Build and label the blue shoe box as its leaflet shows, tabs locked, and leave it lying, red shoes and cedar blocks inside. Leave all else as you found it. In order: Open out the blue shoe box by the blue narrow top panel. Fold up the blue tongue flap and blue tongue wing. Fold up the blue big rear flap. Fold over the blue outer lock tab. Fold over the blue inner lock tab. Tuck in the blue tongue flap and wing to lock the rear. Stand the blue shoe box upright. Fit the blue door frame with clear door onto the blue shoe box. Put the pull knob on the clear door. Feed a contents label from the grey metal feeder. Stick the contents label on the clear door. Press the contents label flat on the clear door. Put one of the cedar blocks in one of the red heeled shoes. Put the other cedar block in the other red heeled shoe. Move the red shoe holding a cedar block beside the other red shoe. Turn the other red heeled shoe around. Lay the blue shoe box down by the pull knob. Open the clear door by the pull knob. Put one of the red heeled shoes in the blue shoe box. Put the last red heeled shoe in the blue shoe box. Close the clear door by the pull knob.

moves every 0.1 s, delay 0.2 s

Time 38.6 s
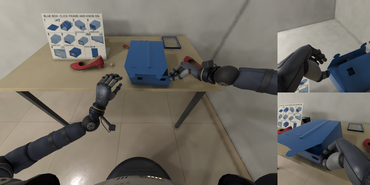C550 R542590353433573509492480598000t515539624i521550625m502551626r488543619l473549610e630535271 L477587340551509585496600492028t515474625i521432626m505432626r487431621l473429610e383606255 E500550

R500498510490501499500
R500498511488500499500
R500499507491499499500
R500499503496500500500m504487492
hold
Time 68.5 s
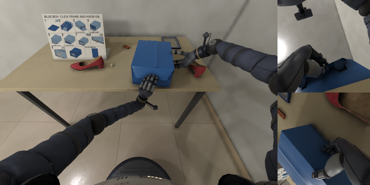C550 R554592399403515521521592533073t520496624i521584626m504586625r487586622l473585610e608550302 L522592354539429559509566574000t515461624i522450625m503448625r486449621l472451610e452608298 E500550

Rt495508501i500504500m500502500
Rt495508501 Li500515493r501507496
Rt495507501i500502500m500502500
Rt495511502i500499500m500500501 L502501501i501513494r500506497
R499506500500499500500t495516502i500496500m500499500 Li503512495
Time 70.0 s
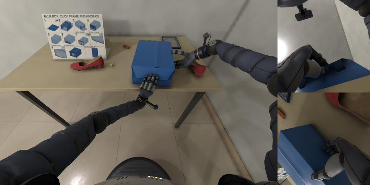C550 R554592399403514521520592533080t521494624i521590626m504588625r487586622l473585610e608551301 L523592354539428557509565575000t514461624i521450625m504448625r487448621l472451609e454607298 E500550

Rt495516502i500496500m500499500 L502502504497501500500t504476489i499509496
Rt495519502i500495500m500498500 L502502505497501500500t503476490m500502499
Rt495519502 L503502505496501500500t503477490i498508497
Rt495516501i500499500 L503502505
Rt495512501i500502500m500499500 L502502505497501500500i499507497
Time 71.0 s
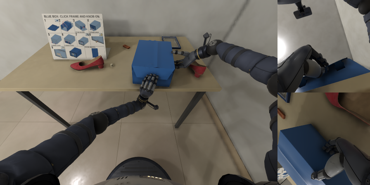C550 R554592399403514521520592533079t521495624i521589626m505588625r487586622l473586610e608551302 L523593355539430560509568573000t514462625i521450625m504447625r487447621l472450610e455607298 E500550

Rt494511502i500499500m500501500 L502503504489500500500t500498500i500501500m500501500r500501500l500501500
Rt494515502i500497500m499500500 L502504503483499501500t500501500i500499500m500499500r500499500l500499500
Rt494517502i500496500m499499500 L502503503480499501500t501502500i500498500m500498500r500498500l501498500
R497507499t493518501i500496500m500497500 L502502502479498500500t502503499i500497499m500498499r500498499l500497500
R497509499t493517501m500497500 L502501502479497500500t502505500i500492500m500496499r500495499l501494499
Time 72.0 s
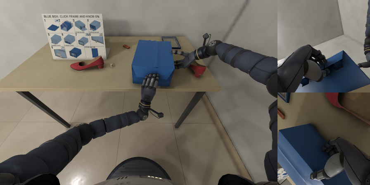C550 R554593399403514521520592533078t524494624i521586626m504587625r487586622l473586610e608552302 L524594356533467588504594534020t515471624i521437625m504436625r487436622l472436609e438616289 E500550

Rt490514502i500501500 L501497501484497502500t500498500m501502500
Rt490521503i500497500m500500501 L501498503487498501500t500494499i500502500m500500501l500504500
Rt491529503i500493500m500498500 L501500504491499501500t501489497i500504499m500501500
Rt491535502i500490500m500496500 L501501505494500501500t501488497i500505499
Rt491532502i500494500 L500500506495500501500t501488497i500504499m500503500r500501500
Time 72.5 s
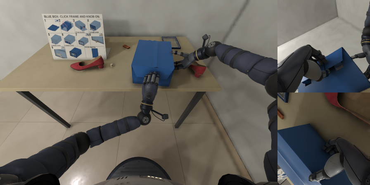C550 R554594400403514521520592533084t526489623i521588626m505588625r487586622l473587610e607552302 L524593355527498596500600502020t515471625i521438625m504434625r487436622l472436609e435622281 E500550

Rt491527502i500498500m500498500 L501500507496500500500
Rt490521502i500502500m499500500 L501500508496500500500t501496499i500499500m500502500
Rt490517502i500504500m500502500 L501500508t501497499i500499500m500502500r500501500l500501500
Rt489514502i500505500 L501501507t501496499i500501500
Rt489513502i500505500m500502501 Lt501494498r500501500
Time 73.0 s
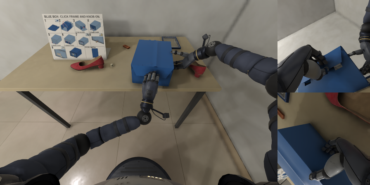C550 R554594400403514522520592533079t526491623i521584626m504586625r487586622l473587610e607552302 L524593357527506596499600494011t515464623i521442624m504436624r487437622l472438609e435623280 E500550

Rt489512502m500503501 Lt501495499i500501500
Rt489515503i500501500m500502501 Lt499508502i500495501m500500501r500499500l500495500
Rt490521503i500497500m500501501
Rt490528503i500493500m500499500
Rt491532502i500492500m500498500 Lm500500501r500499500
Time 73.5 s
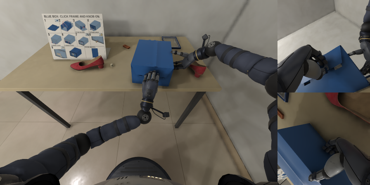C550 R554594400403514521520592533085t526488623i521590626m504587625r487586622l473587610e607552302 L524593357527506596499600494011t515464623i521440625m504437624r487438621l472437609e435622280 E500550

Rt494530503i500495500l499503499 Li500499500m500499501r500499500
R499507499t494527502i500498500m500499500r500501500l499504499 L498498497498500500500t500509500i500490500m500490501r500491500l500491500
R500501499t493519502i500503500m500503500r500504500l500505498 L494495490497500500500t500517500i500482500m501484500r501488500l500485500
R500495499t492511502i500508500m500506501r500507500l500507498 L490491488494500500500t500519500i500481500m500481499r500483500l500483500
R500491499t491506501i500508500m500507501r500507500l500506498 L486486492491501501500r500486500l501489500
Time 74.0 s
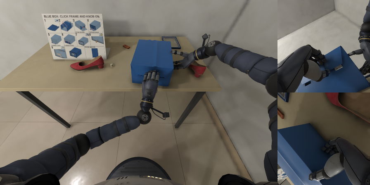C550 R553594399403514521521592533080t526491623i521585626m504587625r487586622l472588610e607552302 L524593357527507596499600493022t515471624i521435625m504434626r487434622l472432610e435623280 E500550

R505486499501499499500t489504500 L484482496489501501500l501494499
R510481499502497497500t490503500m500503500 L483480498487501501500i500498500m500498500l500497499
R513480498504495494500t496501500m500501500 L482479500486501501500
R513484498507493490500t501500500 L482479502486501501500l500499500
R511488500508491488500t502499500m500499500 L484481506486500502500
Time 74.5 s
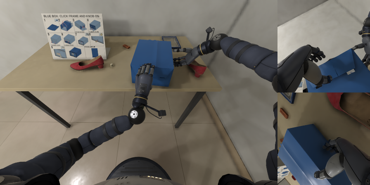C550 R556586398403518518523591535078t513501624i521593626m504594626r487594622l472595607e608548300 L515584352529527592497596472059t515490624i521416625m504416625r487415622l473414609e430624275 E500550

R507491501508490488500 L486483510486500502500
R504493501508490488500 L488484513486501501500
R502494500508491487500e496488502 L489485516487501501500
R501493500508491487500e496487501 L489487518487501501500
R500493500508491488500e496489503 L490488520486501501500
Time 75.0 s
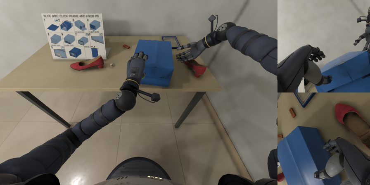C550 R561581398407537506535578553079t514500624i521593626m504594626r487594622l472595607e607544301 L507575357529551581494585448060t515490624i521416625m504415625r487415622l473413609e427618284 E500550

R500494501507491488500 L491489522486501501500
R500495501508491488500 L492489522486501501500
R500495500508491487500 L491491523486500501500
R499494499508491487500 L491493524486500502500
R498494500508491488500 L491496526486501501500
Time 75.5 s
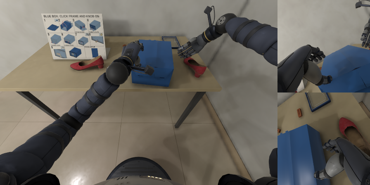C550 R562579398419558498540559570079t514500624i521593626m504594626r487594622l472595607e605538301 L502569368529571564492569428060t515490624i521416625m504415625r487415622l473413609e427606297 E500550

R498496500507490488500 L491498527486501501500
R498496500507490488500 L492500528487501501500
R499496500508491487500 L492501528487501501500e503477514
R499495500508491487500 L492503528487501501500e499472515
R499495499508491488500 L491503529487500501500e497468515
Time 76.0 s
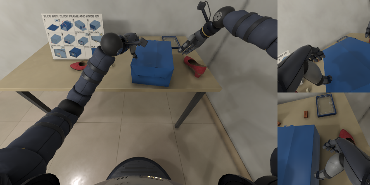C550 R562577397436576494538539584079t514500624i521593626m504594626r487594622l472595607e604534301 L497569382528586543488547413060t515490624i521416625m504415625r487415622l473413609e429594307 E500550

R498496499508491488500 L491504530486500501500e503470513
R499496500508491488500 L492504530486500501500
R498497500508491488500 L493506530487501502500
R498498499508491488500 L493511530487501502500
R498501499507490487500e499492498 L493518527489500501500
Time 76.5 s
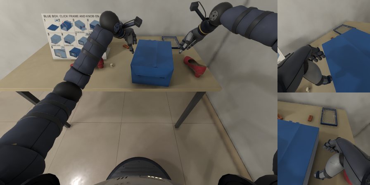C550 R562575398457590497529516594079t514500624i521593626m504594626r487594622l472595607e604530300 L492571398526595518487522403060t515490624i521416625m504415625r487415622l473413609e431577314 E500550

R497504500507491487500 L495525524491500501500
R496516503506493491500 L498531520494500501500
R495536506 L500535516496500500500
R495549508 L501539514497500500500
R494550510500500500500e491519512 L502540512498500501500
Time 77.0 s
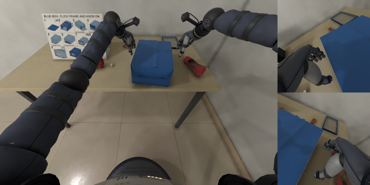C550 R561580399476597504515500599079t514500624i521593626m504594626r487594622l472595607e604528299 L490584410524597500485503401060t515490624i521416625m504415625r487415622l473413609e442566318 E500550

R495536507e492512508 L502529507499500501500
R498515502 L500512502
hold
hold
R499499500 L500500500
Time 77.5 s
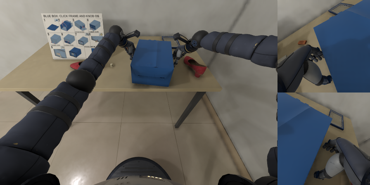C550 R559598402476597504515500599079t514500624i521593626m504594626r487594622l472595607e601536304 L491598414524597496485500401060t515490624i521416625m504415625r487415622l473413609e448566318 E500550

R495500500 L503500500
R490500500 L506499498
R490499500 L508499498
R493498500 L507499498
R496491500 L504491499
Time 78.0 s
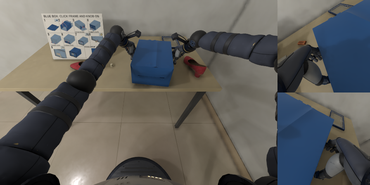C550 R556598402476597504515500599079t514500624i521593626m504594626r487594622l472595607e600535304 L492598414524597497485500401060t515490624i521416625m504415625r487415622l473413609e448566318 E500550

R498482500 L503481499
R498473499i501500499 L502472499i501500500
R498468498 L502468498e498478503
R498466498i502501500 L501466498i502500500
R498465499i503501500e498484495 L500466498
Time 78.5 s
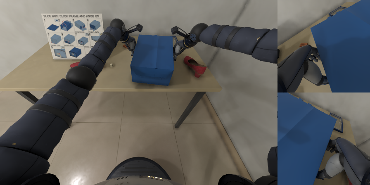C550 R555589402476597504516500599079t514500624i519593625m504594626r487594622l472595607e599533304 L494589413523597497485500401060t515490624i520416625m504415625r487415622l473413609e450563318 E500550

R498466499 L501467497
R498468498e498492499 L502468497e501476500
R498471498e498489497 L502471498e501474498
R498473498 L502473498i502500500e504476498
R497476498i503499501 L502477497e504480498
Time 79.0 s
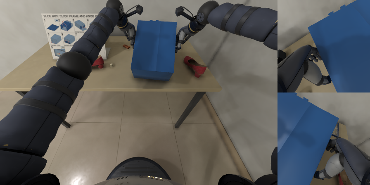C550 R555572401476597504516500599079t514500624i520595625m504594626r487594622l472595607e599526302 L493572413523597497486500401060t515490624i520416625m504415625r487415622l473413609e449550319 E500550

R497479498 L502480497e504482498
R497483498 L502483498e505484497
R498486498 L502485498i502500501
R498488499 L502488498
R497490499 L502491498
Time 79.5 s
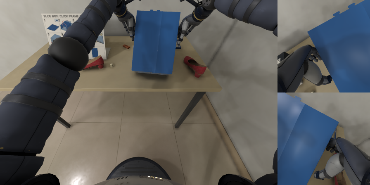C550 R555561400476597504516500599079t514500624i521594626m504594626r487594622l472595607e597521301 L493561412523597497486500401060t515490624i521416625m504415625r487415622l473413609e451539318 E500550

R497492499 L502493498
R497494499 L502494498i502501500
R497496497i503499500 L502496497
R497498494 L502498494e485506502
R495500486 L500500486i503501499e468516505
